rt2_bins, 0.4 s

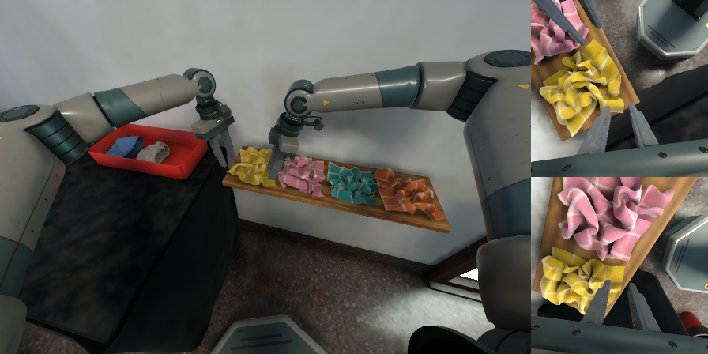R 593 -75 72, 4 24 -97, -100 3 -4, 34. L 669 76 72, -9 -16 -98, -76 64 -3, 36. Base. Head -6 46. Camera 137 -8 523, 69 -7 -72, -10 -100 0

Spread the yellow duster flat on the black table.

0 132 129 109 128 128 128 187 133 124 109 128 127 128 184 128 128 128 128 128
